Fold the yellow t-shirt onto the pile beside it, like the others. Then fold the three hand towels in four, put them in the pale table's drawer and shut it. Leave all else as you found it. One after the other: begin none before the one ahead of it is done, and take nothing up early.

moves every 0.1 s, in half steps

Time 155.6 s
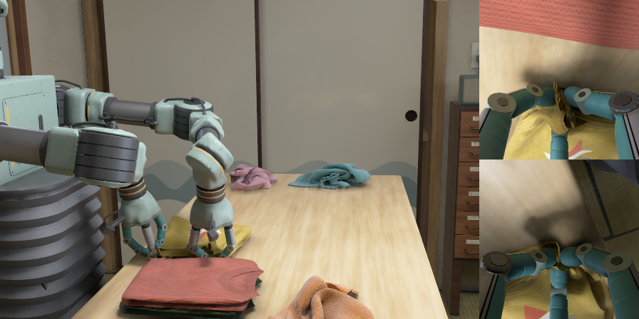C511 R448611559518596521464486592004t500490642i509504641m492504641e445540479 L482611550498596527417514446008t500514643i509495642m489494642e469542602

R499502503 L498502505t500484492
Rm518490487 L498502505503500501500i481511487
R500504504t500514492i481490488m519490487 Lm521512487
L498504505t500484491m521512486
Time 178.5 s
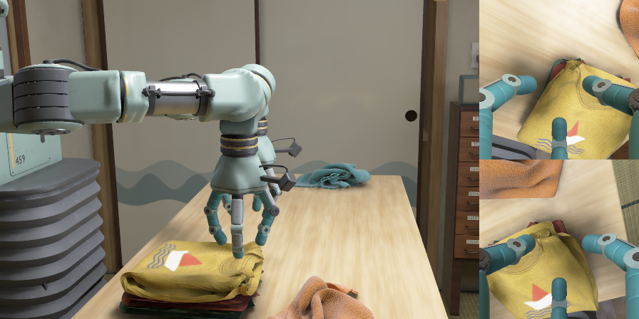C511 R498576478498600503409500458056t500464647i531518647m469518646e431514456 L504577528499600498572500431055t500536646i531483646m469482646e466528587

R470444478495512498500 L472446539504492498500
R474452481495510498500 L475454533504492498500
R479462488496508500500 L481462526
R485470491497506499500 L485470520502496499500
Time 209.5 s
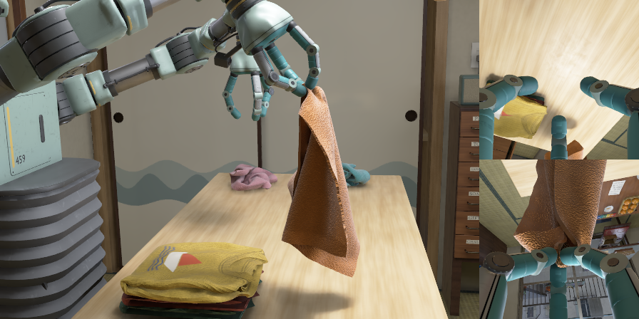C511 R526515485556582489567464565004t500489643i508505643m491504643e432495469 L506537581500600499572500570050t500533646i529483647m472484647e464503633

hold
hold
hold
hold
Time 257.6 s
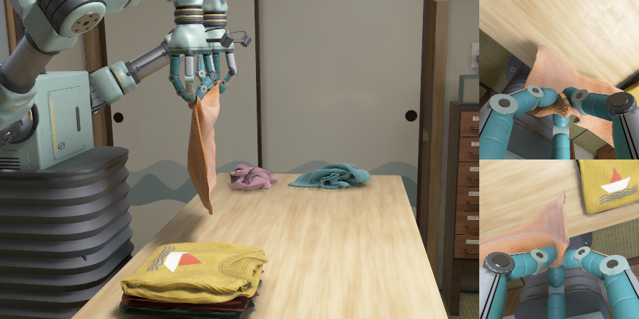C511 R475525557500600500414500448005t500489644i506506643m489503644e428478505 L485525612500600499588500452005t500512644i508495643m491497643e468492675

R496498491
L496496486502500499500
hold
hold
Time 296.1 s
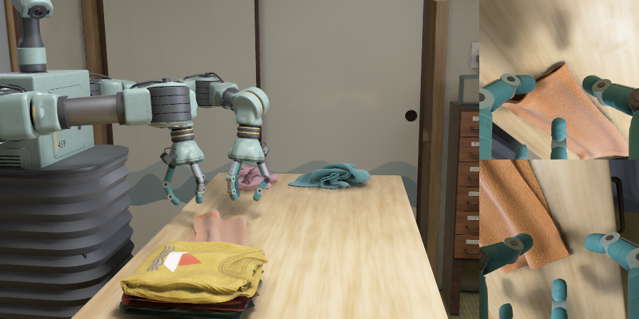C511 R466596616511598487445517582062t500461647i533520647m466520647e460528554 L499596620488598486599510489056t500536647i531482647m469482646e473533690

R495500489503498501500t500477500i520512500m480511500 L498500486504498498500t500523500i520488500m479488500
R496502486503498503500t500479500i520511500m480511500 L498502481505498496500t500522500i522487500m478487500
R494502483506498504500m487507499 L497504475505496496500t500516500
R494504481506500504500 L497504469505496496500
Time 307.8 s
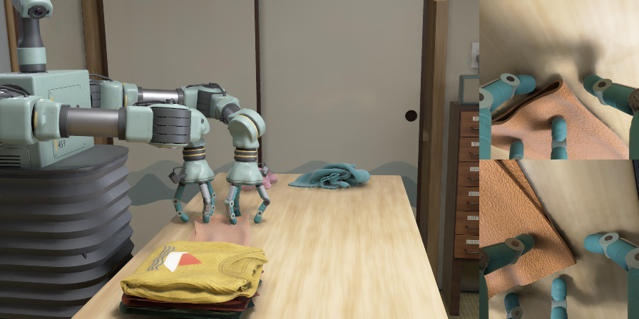C511 R470609619506599489454512588060t500462647i532519647m468519647e460539556 L499610617493599491599506485057t500537647i532482646m468482647e475540685

hold
R499502498 L497502499m500500499
Ri499499500m501499500 Lm501501499
R498500496t500504499i495497499m505497499 L497502497t500495499i495503499m506504498
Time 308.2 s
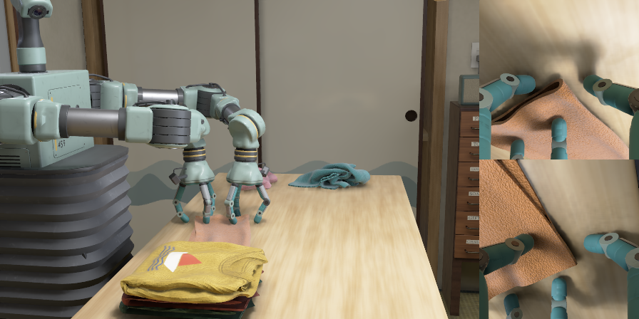C511 R471610619506599489454512588059t500462647i532519647m468518647e460539556 L499610617493599491599506485057t500537647i532482646m468482646e475540685

R498500496498502501500t500504500i497498500m503498500 L496502495498500501500t500490498i488507497m513508497
R499500494497502499500t500504500i495497499m505497499 Lt500482495i478513492m522512492
R499500494t500510498i488493496m512493496 L494500496t500478492i473515487m527515487
R499498494497500497500t500501500i499499500m501499500 L495498498498500501500t500484494i482510491m519511491
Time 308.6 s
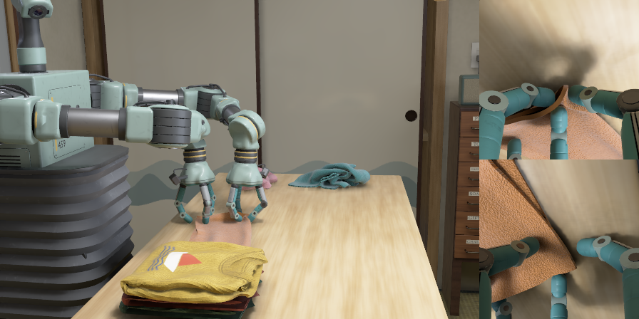C511 R471610618506599488455514588040t500470646i523514645m477513645e460539556 L498611616492599490599506484009t500516640i510495638m490495638e475540685

R499500494t500508498i491495498m509495498 L494498496496500502500t500496500i497502501m504503501
R499500494t500514495i484491493m516491493 L493500494497500503500t500505504i506496506m495496506
R500500496497500499500t500520492i476486488m524486488 L493502494497500503500t500508504i509494506m491494506
R502500495497500497500t500516494 L495504494497500503500t500507504i509494505m491494505
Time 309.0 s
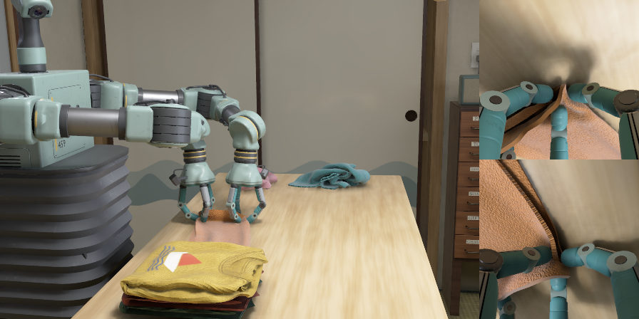C511 R471610617507599486455515588007t500485640i509504639m491504639e460539556 L498611615491599488598507484020t500520644i516491644m487492643e474541686

R500500496t500508498i491495496m509495496 L495502494m492495504
R501500493497500497500t500503500i495498499m506498499 L494504496496500502500i503498502
R499500494495500498500t500503500i495498499m505498499 L494504496497500503500t500501502i501499502m497499503
R501500493494500496500t500503500i495498499m505498499 L494504496495500504500t500498500i499500500m500501500
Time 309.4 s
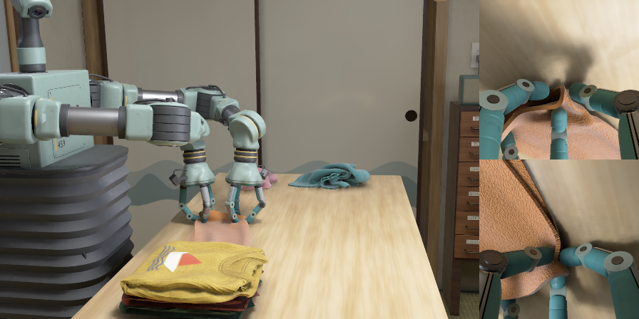C511 R472611616508598484455518588007t500486642i509504641m491504641e460539557 L498610615490598486598508484025t500520646i519490645m483490646e474541686

R500500496494500496500t500504500i494498499m506498499 L493504494495500504500t500494498i493503497m507504497
R499500494494500496500 L493504494495500504500t500487495i484508492m515509492
R499500494494500496500t500506498i492496496m508496496 L493502494494500505500t500482492i478512487m521512487
R499500494492500497500t500509496i489494494m511494494 L496498495494500505500t500484492i480511488m520511487
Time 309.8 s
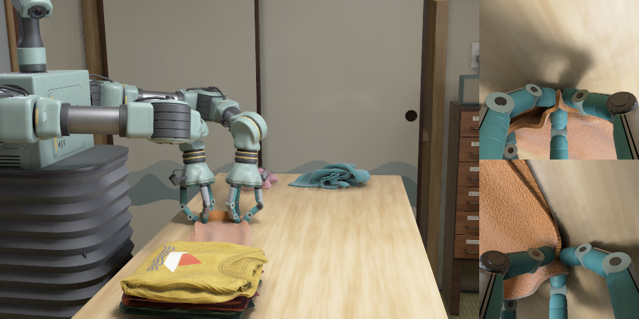C511 R472611616510597480456522587006t500487643i509505642m491504642e460538559 L497611614487598483598510484006t500511643i509495641m491494642e474542686

R499500494492500497500t500511495i486493492m514493492 L494500496494500505500t500485492m518511488
R499500494t500515492i482490487m519490487 L493500494495500504500i482510488m519511487
R501500493497500497500t500515492i481489487m520490487 Lt500487493i485508490m516510489
Rt500516491i480489486m520489486 L496502495t500486492i483509489m518511488
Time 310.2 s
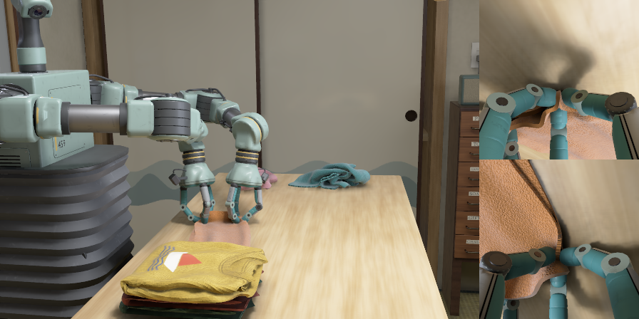C511 R472611615512597477456526586005t500488643i508504642m491504642e459537561 L496611614485597480598512484005t500511643i509495642m491494642e474544687

L496502495498502501500t500485492i482510488m519512487
Rm521489485
Lt500484491i481510487
Rt500516491 Lm520512486
hold
R497502497
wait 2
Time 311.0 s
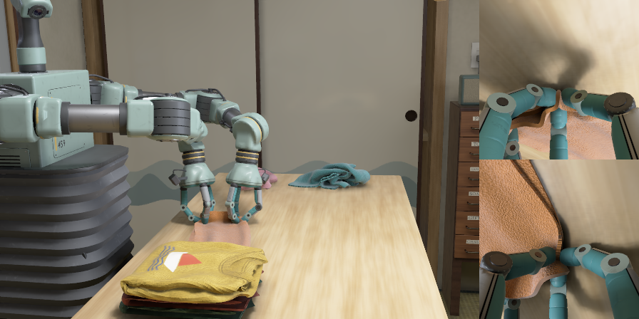C511 R472611615512597477456526586005t500488643i508505642m491504643e459536561 L496611614484597480598512483005t500510643i509495642m491494642e473544687

R498496496 L497496497
R498490495 L498490496
R498480495 L498478495
R495470494i480488485 L499468492
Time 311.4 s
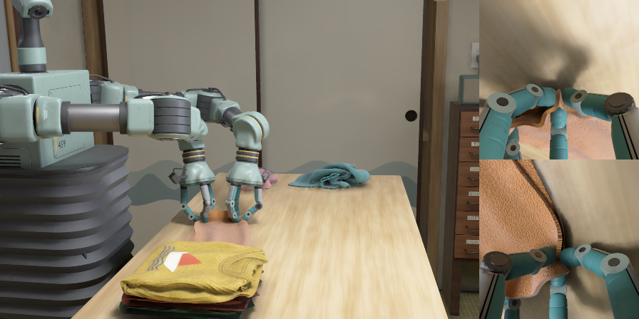C511 R473609614512597477456526586005t500488643i508505643m491504643e460536560 L496610613484597480598513483005t500510643i509495642m491494643e474543687

R494458492503500501500 L498456490502500499500t500489494i487507492m514509491
R495452489 L499450487504500500500t500495498i494503498m507505497
R497448484506500499500 L500448485506500499500m506504497
R495450480508500499500 L500450480509500500500
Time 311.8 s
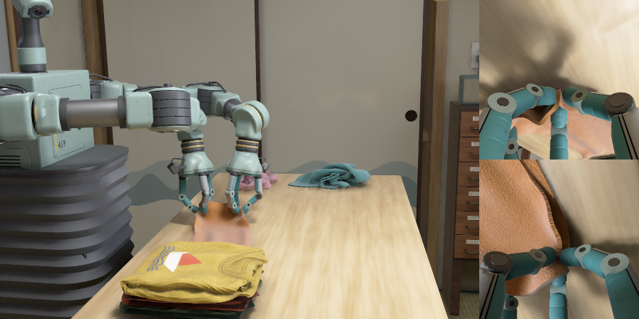C511 R472602613512597479456524586005t500488643i508505643m491504643e460531557 L496602611484597482598513483006t500512644i510495643m490494643e475539685

R496450476509500500500 L500450476509498500500m508505496
R495452474509500500500 L499452474511500500500t500493497
R496452471512500501500 L498454470513500499500
R495456469515500500500t500516491 L499456470515500500500i493504496
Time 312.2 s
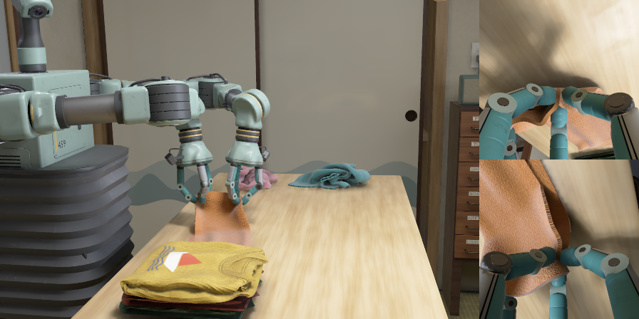C511 R472594609512598485456519588005t500488643i508505643m491504643e460527550 L497595607484598488598514484006t500512645i510495643m491494644e477533680

R495458465517500499500 L498456466517500499500i492504496
R494460463517500499500 L498458461517500499500
R495460460517500499500 L497460460517500499500
R495462460518500501500 L497462460517500499500t500492497
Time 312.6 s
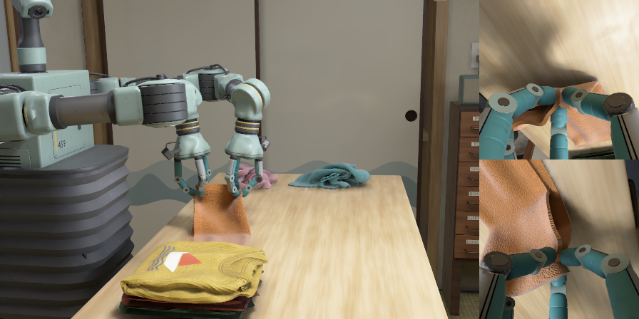C511 R471588603513599494456511589005t500488643i508505643m491504643e460525538 L497588602485599497598515486006t500512645i510495644m491494644e479526670

R496464462518500501500 L496466462518500501500
R498468466515500500500 L498468466515500500500m508505496
R498474472511500500500 L497474473513500499500t500492496i491505495m509506495
R497482479506500499500 L498480481508500499500
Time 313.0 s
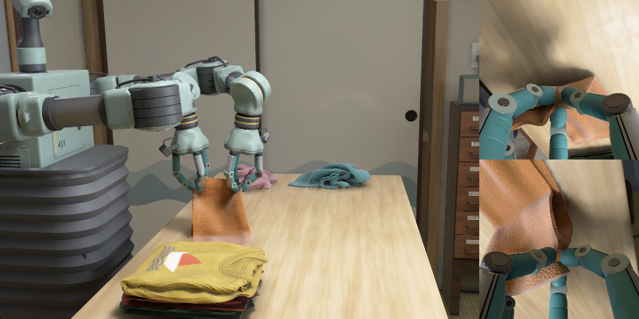C511 R471583598513599503456503590005t500489643i508505643m491504643e458525528 L497584597485599506598516487006t500511645i510495644m491494644e480520659

R497488488504500500500 L497486488
L498492495
hold
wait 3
L496498502
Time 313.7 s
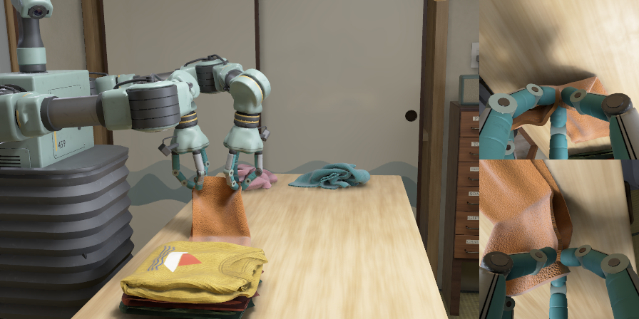C511 R471583597512599504456502590005t500489643i508505643m491504643e457525525 L497583596485599507598516487006t500511645i510495644m491494644e480519657

L496500502
hold
hold
hold
B500499500
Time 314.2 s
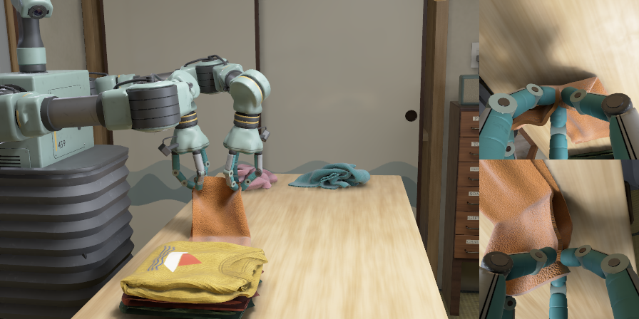C511 R471583597512599504456502590005t500489643i508506643m491504643e457525525 L497583596485599507598516487006t500511645i510495644m491494644e480519657

B501491500
Ri480487485 B503476500
B505459500
B505448500
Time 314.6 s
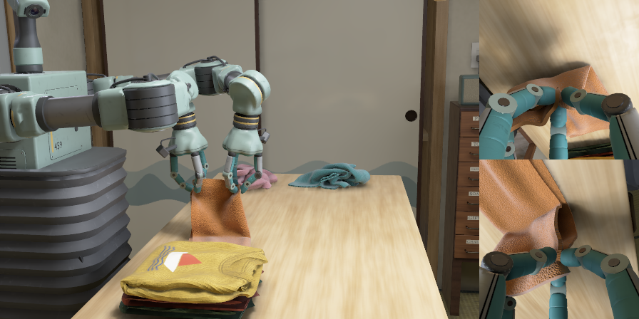C511 R470583588512599504456502590005t500489643i508506643m491504643e457525516 L496583586485599506598516487006t500511645i510495644m491494644e479519649

B505445500
Rt500516491 B505451500
L498496510500500500500 B504465500
B502484500
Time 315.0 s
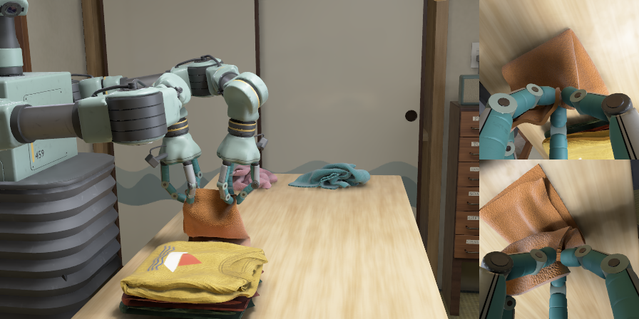C511 R468583566513599505456501590005t500489643i508506643m491504643e455525497 L494583565485599508598516487006t500511645i510495644m491494644e477519629

hold
Ri480487485
hold
hold
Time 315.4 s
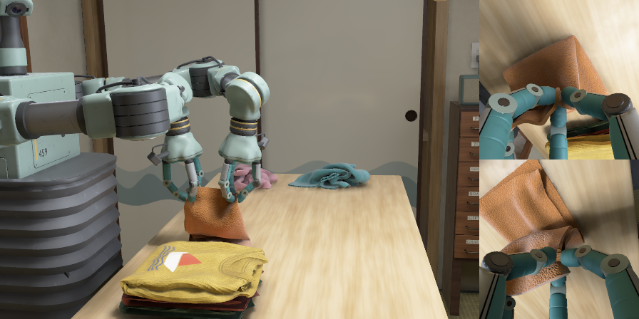C511 R469583570512599504456502590005t500489643i507506643m491504643e455525497 L495583569485599507598516487006t500511645i510495644m491494644e477519629

Rm522489484
hold
hold
hold
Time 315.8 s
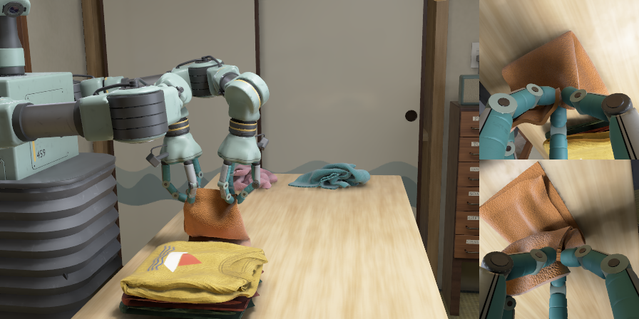C511 R469583568512599504456502590005t500489643i507506643m491504643e455525497 L494583567485599508598516487006t500511645i510495644m491494644e477519628

hold
hold
hold
hold
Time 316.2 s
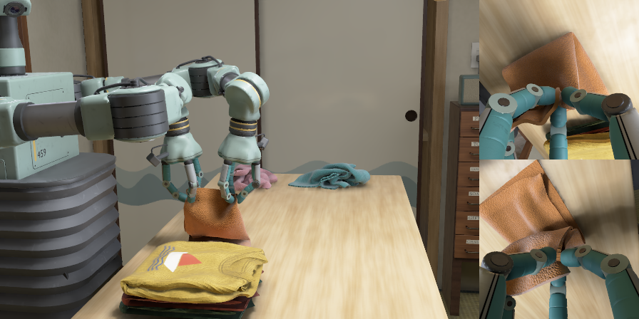C511 R469583569512599504456502590005t500489643i507506643m491504643e455525497 L494583568485599507598516487006t500511645i510495644m491494644e477519629

hold
hold
R497500497504500498500 L499500498504500498500
R497504493506500499500 L499502494506500499500
R498508486513500501500 L499508487513500499500
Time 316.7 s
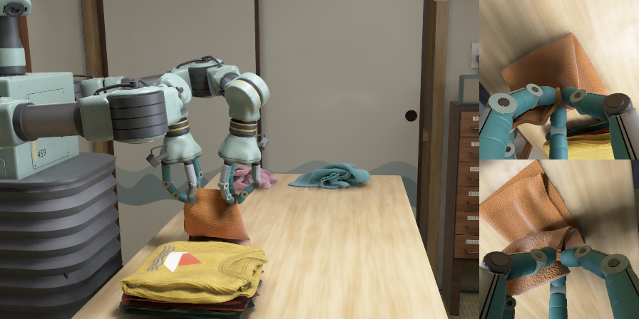C511 R469583569513599506456501590005t500489643i507506643m491504643e455526496 L495583567485599509598516487006t500511645i510495644m491494644e477519627

R498512481520500500500 L501510482518500501500
R500514476523500498500 L502514479523500498500
R498518472526500499500 L503516477526500499500
R498518472528500498500 L503518477528500498500
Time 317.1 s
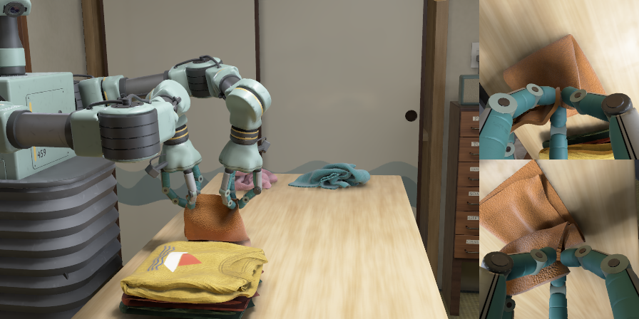C511 R469585565513598517456490589005t500489643i507506643m491504643e452533486 L495586565485597520598517489006t500511645i510495644m491494644e477518617

R497520475528502498500 L503518477528500498500
R498522477528502498500t500516491 L504520479527500497500
R499526478528502498500 L502524479528502498500
R499530478528500498500 L503528481528502498500
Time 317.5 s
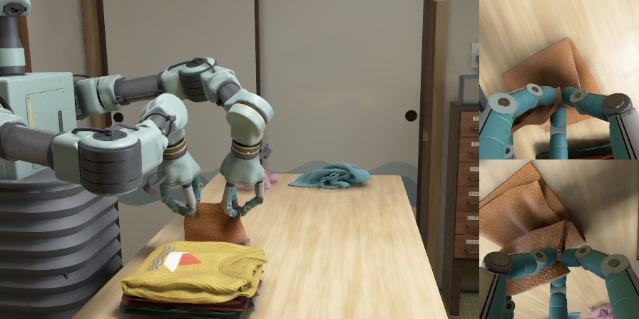C511 R469589562514593533457476587005t500489643i507506643m491504644e446543475 L496589561486593535598518492006t500511645i510495644m491494644e474518603

R500532480528500498500m523488483 L503532483528500498500
R500534480528500498500 L503532483528500498500
R499534483528500498500i480486484 L502534486528500498500
R500534485526500499500t500516491 L502532486526500499500
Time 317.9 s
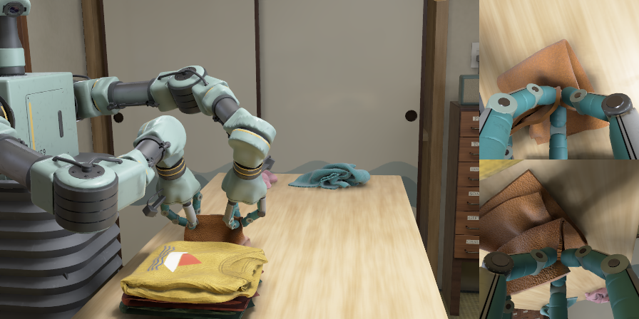C511 R469595559515587547456463582004t500489643i507506643m491504644e437555466 L497595558487586550598518495006t500511645i510495644m491494644e470524587

R499530487524500500500 L501530488523500498500
R500524489520500500500 L500522491519500498500
R499518494515500500500 L499516494514502498500
hold
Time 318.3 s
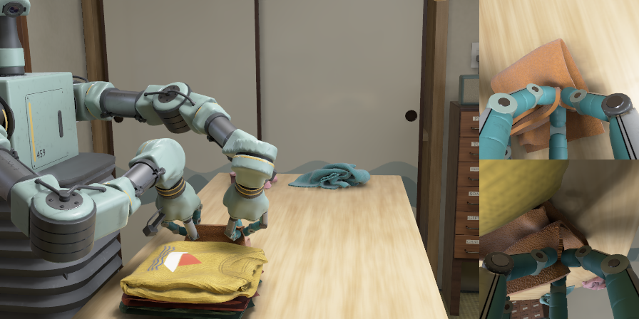C511 R469600556515580558456453577004t500489643i507506643m491504644e430563461 L498599556487579560598518497006t500511645i510495644m492493644e463533574

hold
R498498501
hold
hold
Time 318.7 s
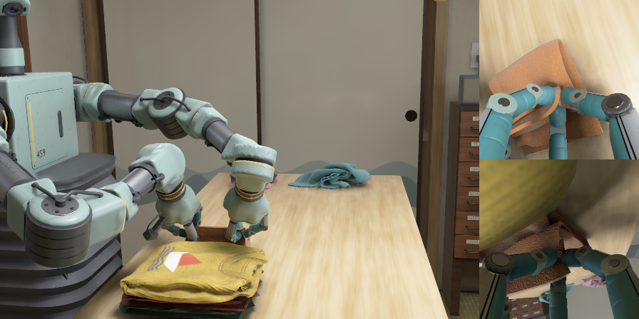C511 R470600556515579559456452576004t500489643i507506643m491504644e429564460 L498600556488578561598518497005t500510645i510495644m492493644e461534572

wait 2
R497498503
R498498505
R497498508
hold
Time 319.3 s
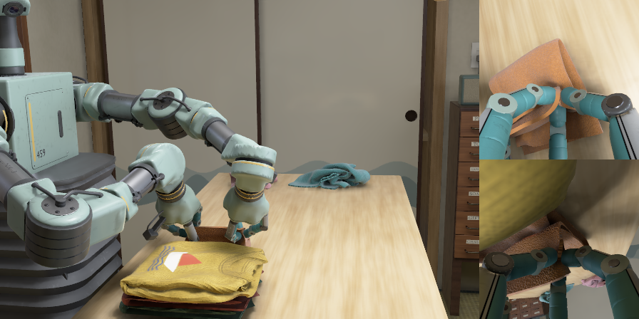C511 R470600557515579559456452576004t500489643i507506643m491504644e429564461 L498600556488578561598518497005t500510645i510495644m492493644e461534572

hold
hold
hold
R497496499497500499500 L495496502497500499500
R498494496493500499500 L495494498494500501500e504510509
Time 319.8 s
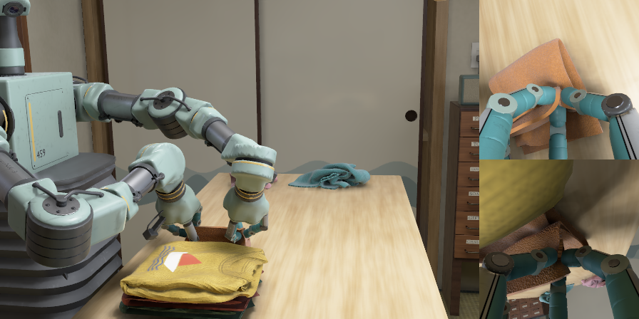C511 R469600557515580558456452576004t500489643i507506643m491504644e429564461 L498600556488579561598518497005t500510645i510495644m492493644e461534572

R499490492488500499500 L496492495489500500500
R498488490485500500500 L495490494485498500500
R498488490483500501500 L497490493483498501500
R498488490483500501500 L495488489483500501500
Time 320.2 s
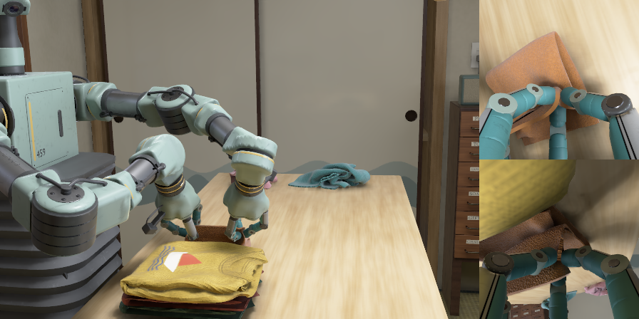C511 R469599554515584552456459580004t500489643i507506643m491504644e431560461 L498599554487583554598518496005t500510645i510495644m491493644e464533577

R496490491485500500500 L495490489485500500500
R496492491487498499500 L496490491487500499500
hold
hold
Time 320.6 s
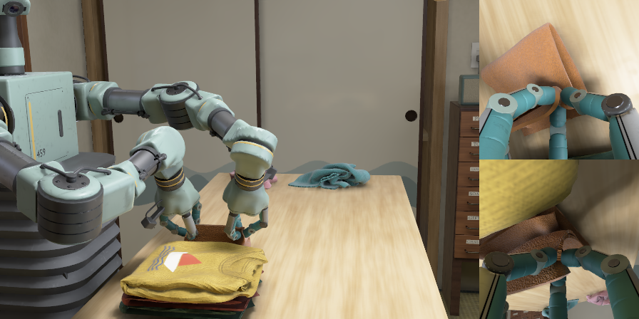C511 R469598553515588546456464582004t500489643i507506643m491504644e434556462 L498598551487587548598518495005t500510645i510495644m491493644e466531580

hold
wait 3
L495496509
hold
hold
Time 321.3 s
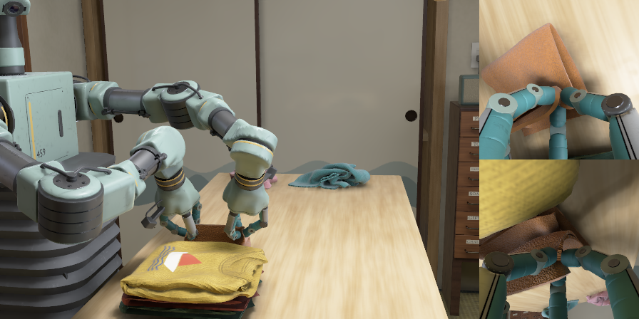C511 R469598553515588546455464582004t500489643i507506643m491504644e434556462 L498598552487587548598518495005t500510645i510495644m491493644e467530581

hold
hold
R498496501t500515492i481487486m521489484 L497498503498500501500t500494497i492504496m507506496
R498496501498502501500t500505497i492493494m510496493 L496498502t500501499i499500499m500502499
R497494499t500490501i508503501m494505500 L496496502496500502500t500512501i509494502m490496502
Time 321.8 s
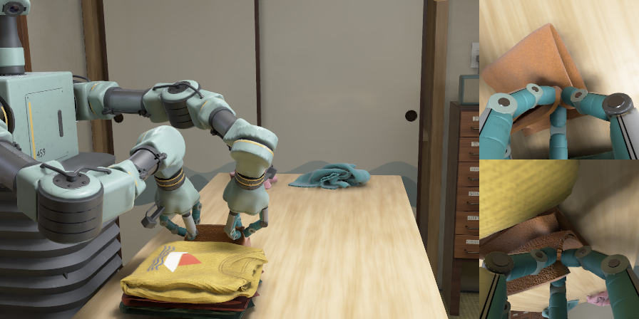C511 R469598553515588546456465582006t500488644i507507643m490504644e434555462 L498598552486587548598518495007t500512645i510495644m491494644e467530581

R497494499496502500500t500483503i517507503m486510502 L497496499496500500500t500516501i514491502m485493502
R497496497496500500500t500483503i519508504m484511503 L497496497494500501500t500515501i513492502m485492502
R497496497494500501500t500491502i512506503m489507503 L497496497t500507501m492495501
R497496497494500501500i504503501m496503501 L497496497496500500500
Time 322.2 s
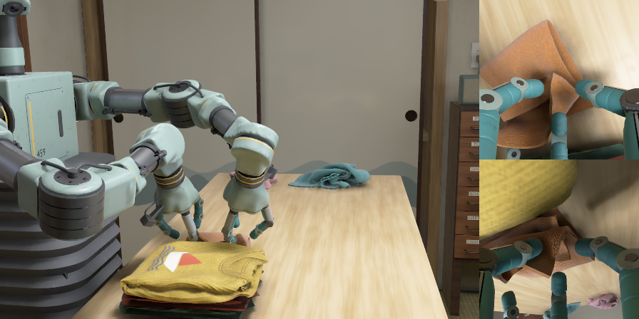C511 R469598552514589543456467583041t500471647i525514646m476514647e434554462 L498598551486588545598519494039t500528646i524486646m476486646e467530582

R497494499494500501500i500501500 L497496497496500500500
R497494497t500501500 L498496496494500501500
R497494499496500500500 L498494496494500501500
R497496499496500500500
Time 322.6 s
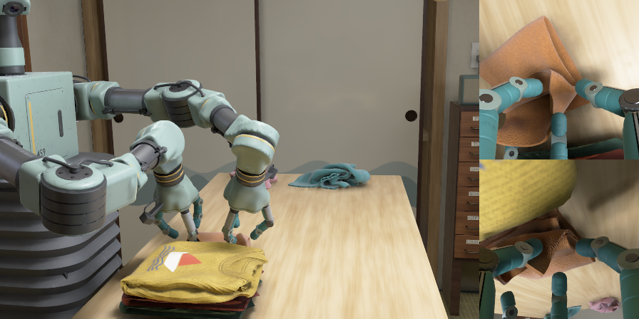C511 R469597551514590541456468584041t500472647i524514646m476514647e435553462 L498597550486589543598519494040t500528647i524486646m476486646e467530582

R497496499 L496496500496500500500
hold
hold
hold
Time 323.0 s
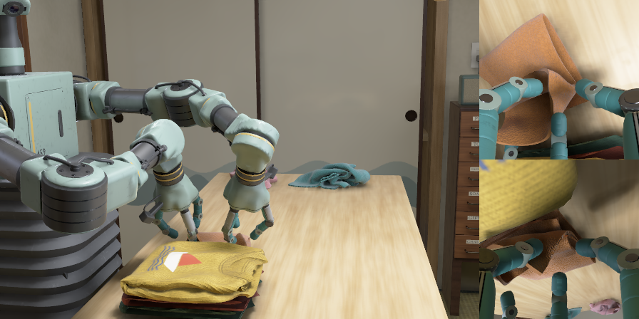C511 R469597551514591540456470585040t500472647i524514646m476514647e436552463 L498597549486590541598519493040t500528647i524486646m476486646e468530583

R499490503496500500500t500496500i504502500m496502500 L497490503497500499500t500504500i504498500m496498500
R497482503491500500500t500495500 L497480503493500499500t500505500m495498500
R495466504485500500500 L498466505487500499500
R492456506480500500500t500497500i503502500m497502500 L499456507480500500500t500503500i503498500m497498500
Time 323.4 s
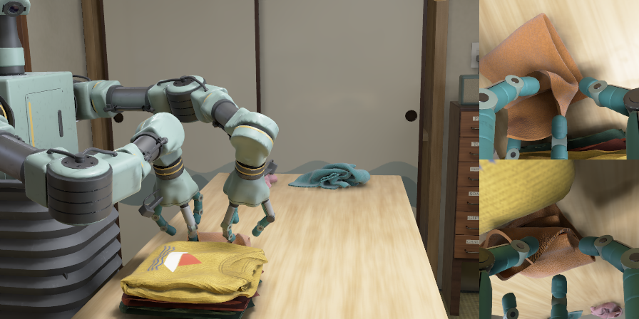C511 R468594550514593535456474586049t500467647i528516646m472516647e438549464 L498594549486592538598518492049t500533647i528484646m472484646e469528585

R490450507476500500500t500490500i510505500m490505500 L500450509476500500500t500511500i509495500m491494500
R489452509471498500500t500490500i509505500m491505500 L499448512471500500500i509495500
R487458510471494500500 L499450527467498500500
R484464514471490500500 L498454545464496499500
